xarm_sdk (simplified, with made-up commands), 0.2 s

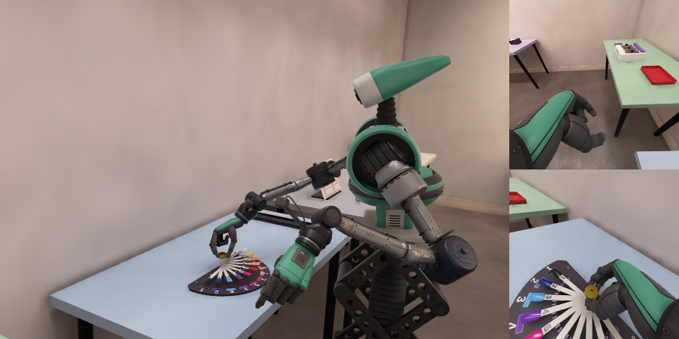R 534 54 71, -10 41 -91, 98 21 -1, 19, tips 14 29 124, 23 64 125, 6 62 125, -9 40 61, -21 40 55. L 261 582 220, 54 1 -84, 5 -100 2, 21, tips 15 -22 124, 15 -72 125, 7 -44 74, -9 -40 66, -21 -39 60. Base. Camera 65 1428 677, 25 -95 -20, -96 -27 4
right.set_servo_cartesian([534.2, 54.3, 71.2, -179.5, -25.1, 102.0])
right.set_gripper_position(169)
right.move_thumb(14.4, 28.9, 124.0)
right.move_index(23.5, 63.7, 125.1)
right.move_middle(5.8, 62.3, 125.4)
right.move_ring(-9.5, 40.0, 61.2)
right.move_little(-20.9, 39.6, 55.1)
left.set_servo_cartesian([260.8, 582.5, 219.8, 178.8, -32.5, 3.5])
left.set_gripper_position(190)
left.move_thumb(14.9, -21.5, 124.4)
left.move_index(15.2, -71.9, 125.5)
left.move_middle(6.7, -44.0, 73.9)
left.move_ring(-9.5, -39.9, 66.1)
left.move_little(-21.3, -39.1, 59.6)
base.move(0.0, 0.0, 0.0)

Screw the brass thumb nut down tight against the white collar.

right.set_servo_cartesian([533.8, 55.0, 71.8, -180.0, -24.9, 92.6])
right.set_gripper_position(36)
right.move_thumb(18.8, 60.7, 111.1)
right.move_index(21.5, 46.8, 119.1)
right.move_middle(5.4, 46.6, 117.9)
right.move_ring(-9.5, 40.0, 59.2)
right.move_little(-20.8, 39.9, 53.5)
left.set_servo_cartesian([260.6, 582.5, 219.6, 178.8, -32.5, 3.5])
left.set_gripper_position(191)
left.move_thumb(15.0, -21.4, 124.4)
left.move_middle(6.7, -44.0, 74.1)
left.move_ring(-9.5, -39.9, 66.3)
left.move_little(-21.1, -39.2, 59.7)
